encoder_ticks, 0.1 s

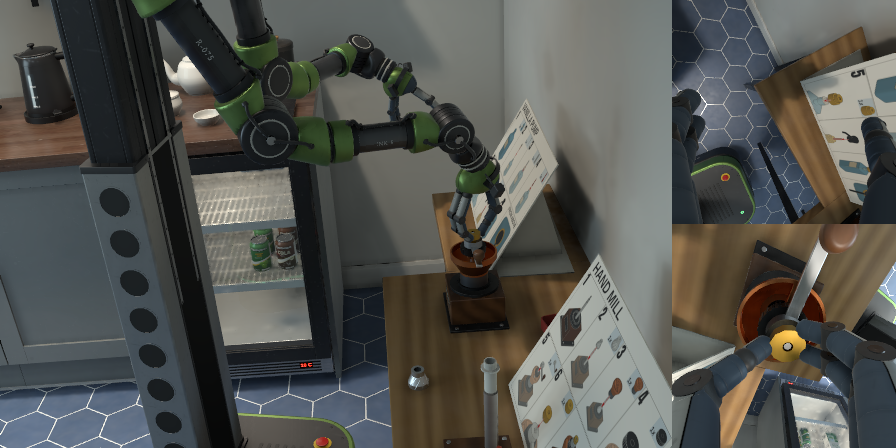R joints -26 19 68 9 -53 164, 566 24 191, -8 -7 -99, -78 -62 10, 19, tips 0 -17 145, 12 18 146, -12 19 146. L joints 64 -1 91 59 -73 79, 394 571 227, 38 18 -91, 88 -37 30, 126, tips 0 75 145, 12 -74 147, -12 -74 147. Torso joints 843. Base. Camera 669 -1432 974, -23 86 -45, 97 20 -10
1755,2259,2819,2147,1444,3915,19,0,-17,145,12,18,146,-12,19,146,2776,2032,3084,2715,1219,2949,126,0,75,145,12,-74,147,-12,-74,147,843,0,0,2048

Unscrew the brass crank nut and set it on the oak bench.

1766,2261,2821,2227,1413,3762,4,0,15,126,12,-8,134,-12,-8,134,2777,2031,3085,2715,1218,2949,126,0,75,145,12,-74,147,-12,-74,147,844,0,0,2048
